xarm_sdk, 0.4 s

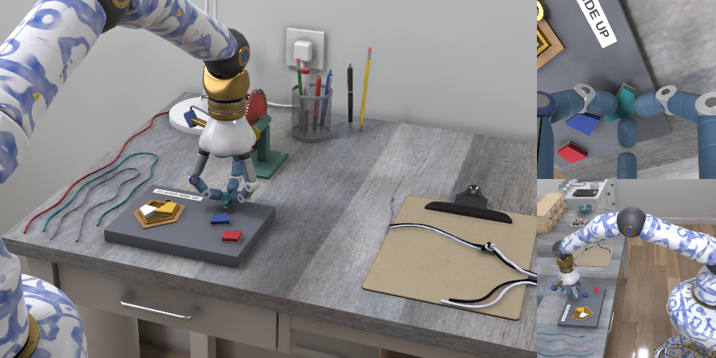R 649 -91 792, 0 -1 -100, 53 -85 1, 17, tips 0 -18 133, 14 9 132, -13 8 132. Base. Camera -585 -537 1483, 86 26 -45, 30 -95 1
arm.set_servo_cartesian([649.3, -90.9, 792.5, 179.6, 0.0, 32.3])
arm.set_gripper_position(101)
arm.move_thumb(0.0, -17.8, 132.8)
arm.move_index(13.5, 8.7, 131.9)
arm.move_middle(-13.0, 8.3, 132.4)
base.move(0.0, 0.0, 0.0)

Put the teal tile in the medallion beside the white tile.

arm.set_servo_cartesian([634.6, -72.6, 801.6, 179.6, 0.0, 51.0])
arm.set_gripper_position(12)
arm.move_thumb(0.0, -14.6, 130.9)
arm.move_index(12.5, 5.7, 130.9)
arm.move_middle(-11.0, 5.3, 130.4)
base.move(0.1, 0.0, 0.0)
